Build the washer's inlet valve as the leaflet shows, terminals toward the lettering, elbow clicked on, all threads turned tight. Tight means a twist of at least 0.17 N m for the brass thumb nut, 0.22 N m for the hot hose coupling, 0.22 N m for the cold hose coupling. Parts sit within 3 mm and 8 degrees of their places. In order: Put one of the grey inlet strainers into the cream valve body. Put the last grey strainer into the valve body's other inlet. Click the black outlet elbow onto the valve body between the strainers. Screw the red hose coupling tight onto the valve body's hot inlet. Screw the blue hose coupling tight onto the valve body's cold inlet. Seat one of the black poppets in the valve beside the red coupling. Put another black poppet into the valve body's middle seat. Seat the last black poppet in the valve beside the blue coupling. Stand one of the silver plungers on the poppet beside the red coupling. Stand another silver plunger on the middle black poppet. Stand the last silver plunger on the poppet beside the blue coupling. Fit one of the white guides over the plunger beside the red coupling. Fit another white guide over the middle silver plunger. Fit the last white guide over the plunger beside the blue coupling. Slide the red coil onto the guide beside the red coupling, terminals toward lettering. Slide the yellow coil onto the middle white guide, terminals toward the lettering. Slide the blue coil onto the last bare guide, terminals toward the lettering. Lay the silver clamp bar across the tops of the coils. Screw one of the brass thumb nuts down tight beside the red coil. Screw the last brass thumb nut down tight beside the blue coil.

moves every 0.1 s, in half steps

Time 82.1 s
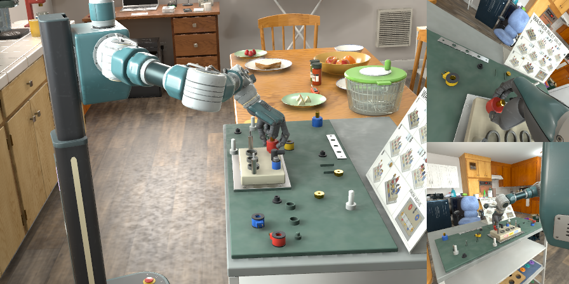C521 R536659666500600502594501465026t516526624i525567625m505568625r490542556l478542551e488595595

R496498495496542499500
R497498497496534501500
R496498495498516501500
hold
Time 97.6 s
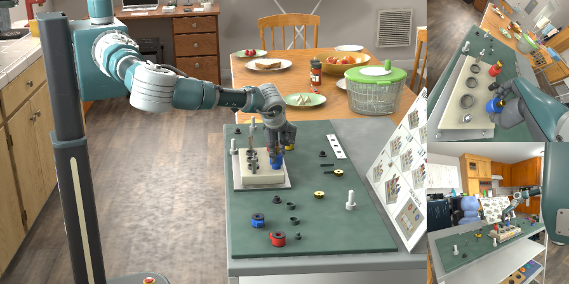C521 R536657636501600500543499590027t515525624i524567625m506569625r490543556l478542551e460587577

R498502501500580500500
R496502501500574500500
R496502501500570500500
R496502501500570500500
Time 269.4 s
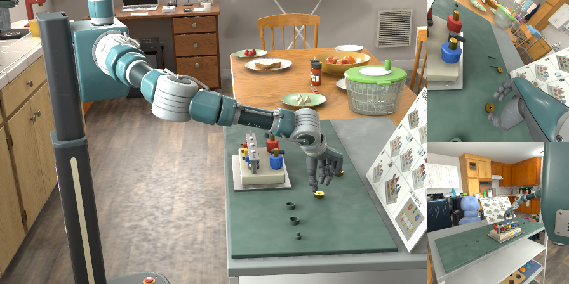C521 R562667606501600501561499579036t515522624i523572625m506572625r490540566l479539560e471595583

R496520501
R496522501
R496520501
R498518501
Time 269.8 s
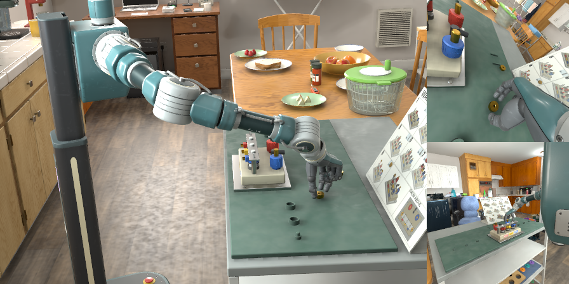C521 R562671606501600501561499580036t515522624i523572625m506572625r490540566l479539560e472597584

R498512501
R499506503
R497502503
hold
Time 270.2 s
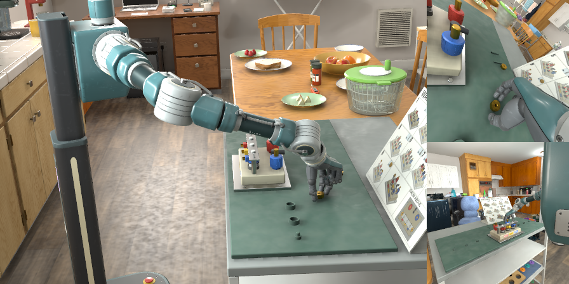C521 R562673606501600501561499579036t515522624i523572625m506572625r490540566l479539560e473597584

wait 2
Rt500505500i500496500m500495500
hold
Ri500496500m500495500
Rt500504500i500496500m500495500
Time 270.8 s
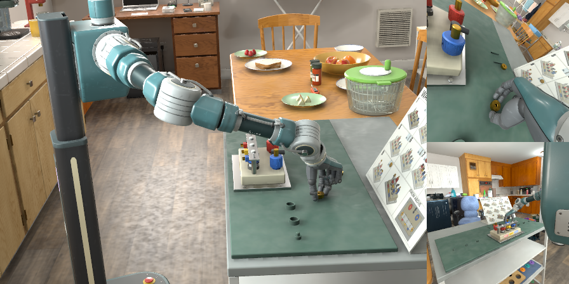C521 R562673606501600501561499579027t515526624i523568625m506567625r490540566l479539560e473597584

Rt500504500i500496500m500495500
Ri500496500m500495500
Rt500501500i500496500m500495500
Rt500499500i500496500m500500499
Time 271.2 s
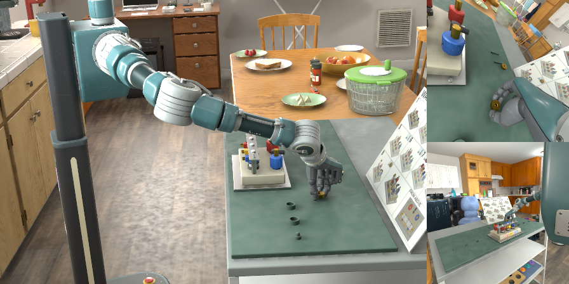C521 R562673606501600501561499579020t515528625i523564625m506563626r490540566l479539560e473597584

Ri500495500m500501499
Ri500497500
Rt500508498i500499499m500496499r500500499l500500499
Rt501512497i499497498m500493498r500500497l501500497
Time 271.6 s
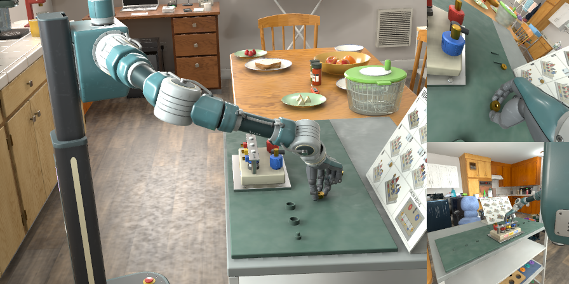C521 R562673606501600501561499579020t515527624i524562626m506563625r490540566l479539560e473597584

R498492501t501510498i500498499m500495499
R496480501t501510498i499496499m500495499r500500497
R497458503500498500500t501511497i499495499m499494498r500500497l501500497
R497434503m499493497
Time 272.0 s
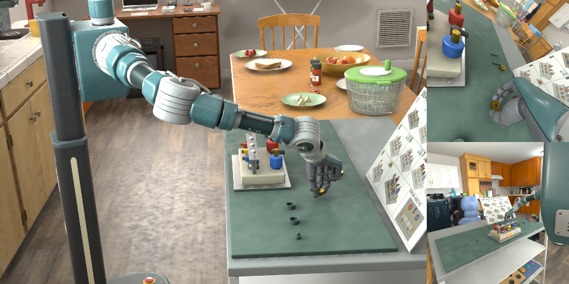C521 R562669606501600501560499580018t516529624i523562625m507562625r490540562l479539556e472596583

R493418509500488500500t501511497r500500497
R485410523500472500500r500500497l500500498
R477410536500454500500t500512497i499494498l500500498e512486504
R470416547500438500500t500514496m500493497r500501497e524492513
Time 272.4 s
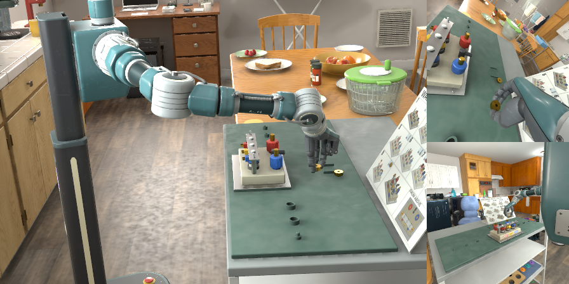C521 R560652610501600500544499590017t516529624i523562625m506562625r490540559l479539553e471592582

R466432553500430500500t501516496i499493498m500492497l500501498e532498518
R465456555501426502500t501516495m500491497
R465476555501424502500r499501499
R467490555501424502500i499493497l500501499
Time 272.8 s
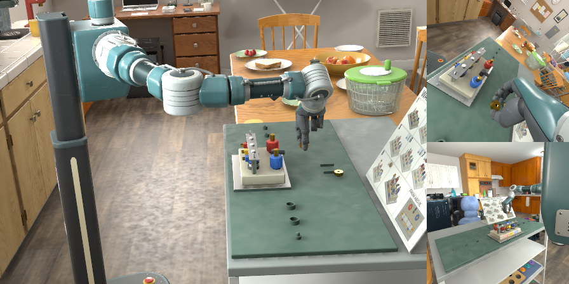C521 R553642621501600501494499600017t516530624i523562625m506562625r490541557l479540552e477592586

R465498555500426500500
R465500555500426500500r500502499
R465500555501426502500
R465498555499426503500
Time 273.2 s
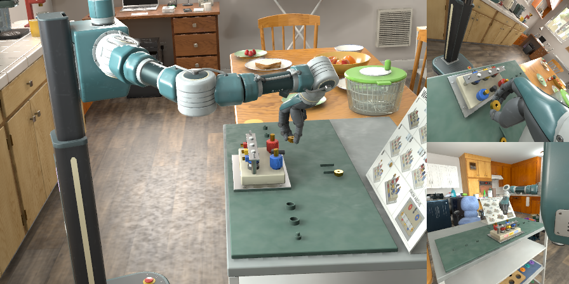C521 R546641632501600501444500583017t515530624i523561625m506562625r490543556l478541551e485595593

R465498555498426501500e536502534
R465498555500426500500
R465498555501426502500
R465500555501428502500e532494535
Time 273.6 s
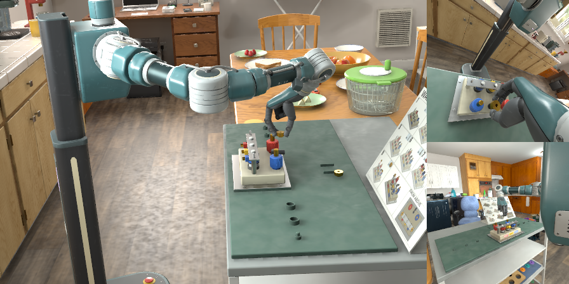C521 R539641643501600501409500542017t515530624i523561625m506562625r490543556l478541551e492596599

R466500553500428500500e531478533
R466498553500428500500i499494498m499490495l500501500e529468532
R464498553498426501500e530464536
R464498553498426501500e531462540
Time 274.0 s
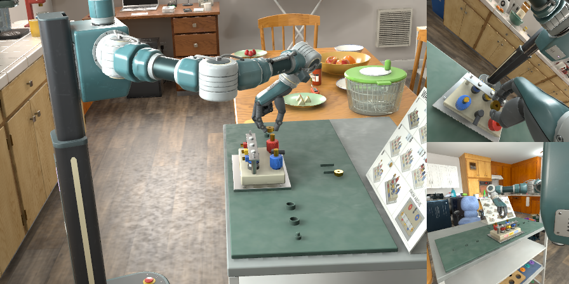C521 R532642654501600501400501490017t516530624i523561625m506561625r490543556l478542551e498590606

R464500553500428500500
R466500553500428500500
R466500553500428500500e524464542
R467498555500428500500e523454545
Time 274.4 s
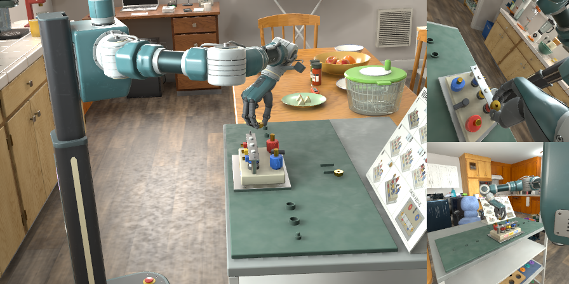C521 R526642665501600501419501441016t516530624i523561625m506561625r490543556l478542551e503583615

R467500550500434500500e521458548
R473504542500444500500e516456545
R480512528500462500500e510466535
R488518515500480500500
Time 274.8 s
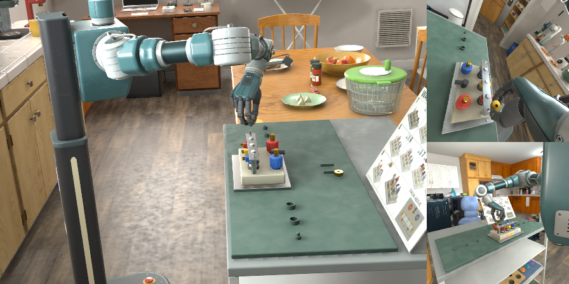C521 R520643673501600501449501414016t516530624i523561625m506561625r490543556l478542551e507575623

R494516506t500513496i500495499m500492497
Rt499511497i500496499m500493497
R498500501500500500500
hold
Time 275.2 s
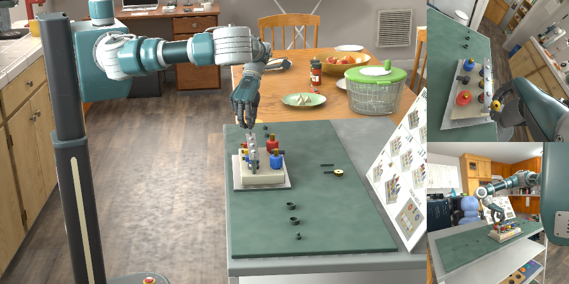C521 R520646674500600501452501412017t515529624i524561625m506561625r490543556l478542551e507575624

hold
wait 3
R498502501
R500504500
R500506500
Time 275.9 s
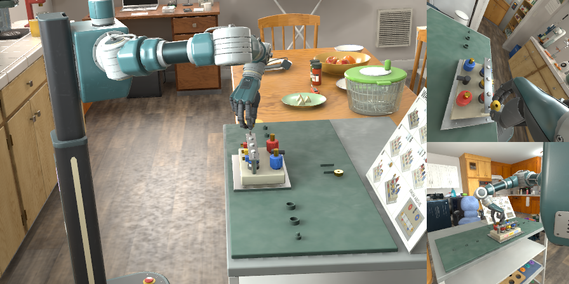C521 R520646674500600501452501412017t515529624i524561625m506561625r490543556l478542551e507576624

R498508501
R496510501
R496510501
R496510501
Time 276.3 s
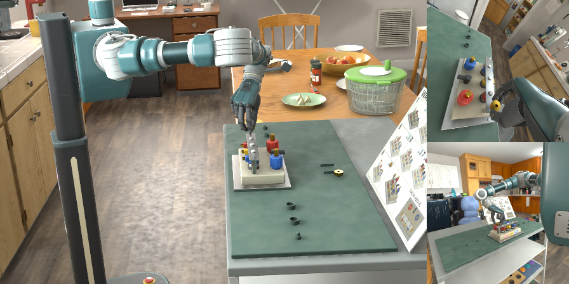C521 R520648674500600501452501412017t515529624i524561625m506561625r490543556l478542551e507577625

R498510501
R498510501
R498506501
Rt501511497i499497499
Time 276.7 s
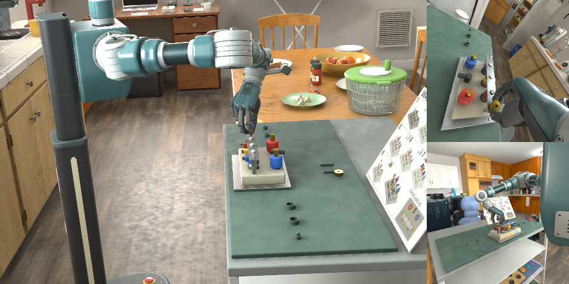C521 R520650674500600501452501412017t515529624i524561625m506561625r490543556l478542551e508578625

R498500501
hold
hold
R498500501500544500500t502513496i499496499m500491496
R496500501500588500500t502515496i499495499e493508481
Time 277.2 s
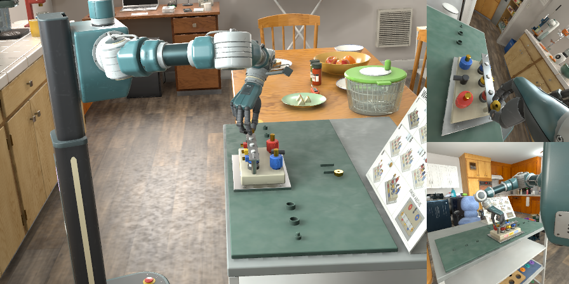C521 R520650674500600501435501424017t515529624i523561625m506561625r490543556l478542551e507578624

R498500501500610500500t502516495m500490495
R496500501500612500500t502519494i499493498m500489495
R496500501500612500500t502521493i499492497m500488494e474512446
R498500501502612499500t502522493i499492497m499487494
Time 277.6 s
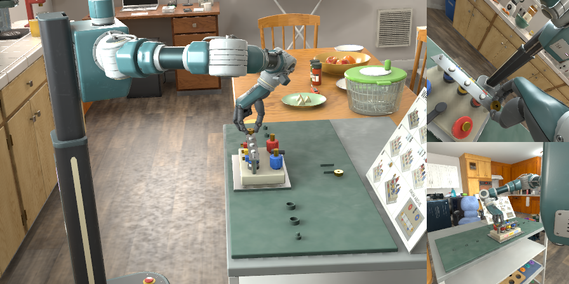C521 R520650674500600500400500493016t515530624i523560625m507561624r490543556l478542551e504581616

R498500501502612499500e458508430
R496500501502610499500t503521493
R496500501500610500500
R496500501500612500500e432502423
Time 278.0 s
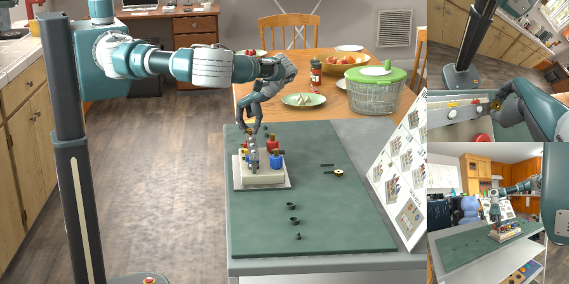C521 R520650674500600500425500566016t515530624i523560625m506561624r490543556l478542551e494583601

R496500501502612499500
R496498501501610497500
R496500501502604499500
R497500503502598499500
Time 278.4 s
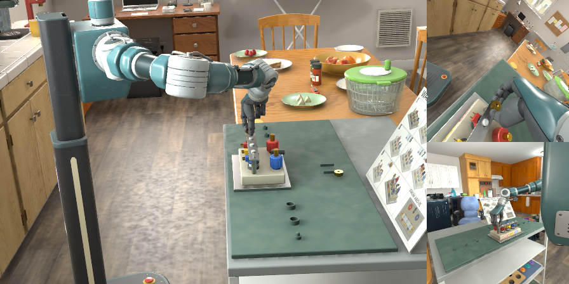C521 R520650674500600501492499600016t515530624i524561625m506561624r490543556l478542551e479584588

R496500501500588500500
R496500501499580498500
R496500501499576498500
R496500501499574498500e481500490
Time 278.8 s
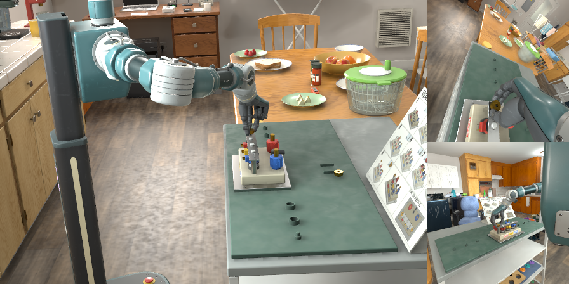C521 R520650674500600500548500588016t516530624i524561625m506561624r490543556l478542551e471586582

R496500501500574500500
R496500501500574500500
R497500503499578498500
R497500503499586498500
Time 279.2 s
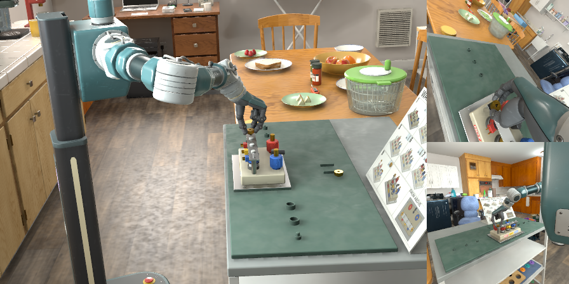C521 R520650674500600501587500549016t516530624i524561625m506561624r490543556l478542551e472585583

R497500503499592498500
R497500503498600501500e585486563
R498500501498608501500
R498498501498612501500
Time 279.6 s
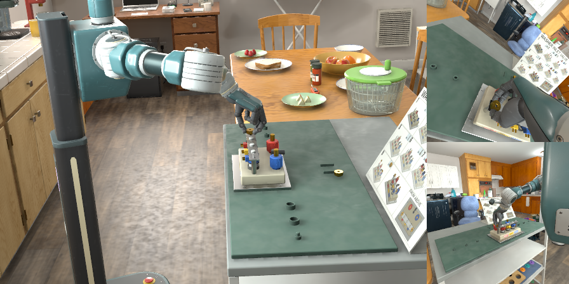C521 R520651674500600502598501478016t516530624i524561625m506561624r490543556l478542551e488583595

R498498501497612499500e583502600
R498498501496610501500t500521493
R496498501496610501500e555488587
R496500501498610501500e543458584
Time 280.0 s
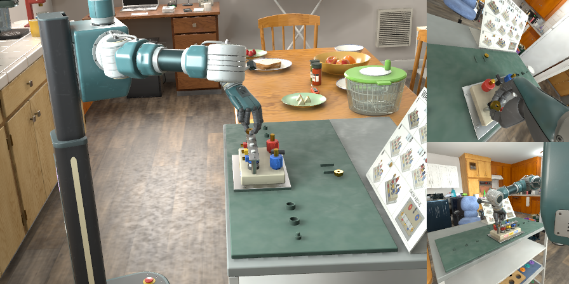C521 R520651674500600501553501415016t515530624i523560625m506561624r490543556l478542551e503583614

R496498501498598501500e529442568
R496498501498560501500
hold
R496498501t502520493
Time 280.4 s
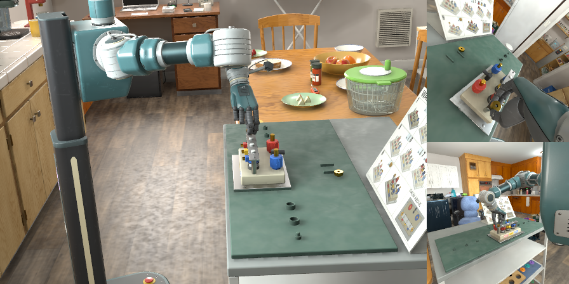C521 R520651674501600501519501402016t515530624i523560625m506561624r490543556l478542551e507576623

Rt501514496i499496499m500490496
Rt501509497i499497499m500493497
Rt500502500i500499500m500498500
Rt499500500i500501500m500501500
Rt500499500m500501500
R498500501500486500500t500499500i500502500m500502500
R498500501500446500500t500498500i500502500m500502500e489488483
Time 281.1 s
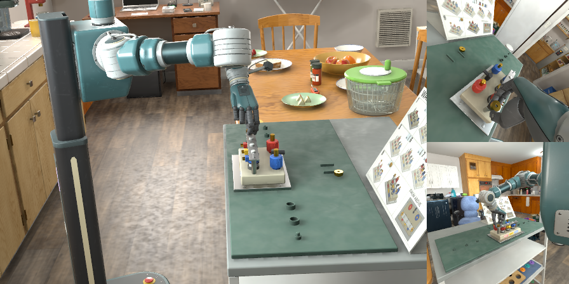C521 R520651674500600501523501403020t515528624i523562625m506563625r490543556l478542551e507576623

R496498501500408500500t500495500i500506500m500506500r500499502l500499501
R496496501500392500500r500497503l501497503
R496496501500390500500t500498500i500505500r500498506l500499504e452494422
R497498503502388499500r500499504l500499503e434514400
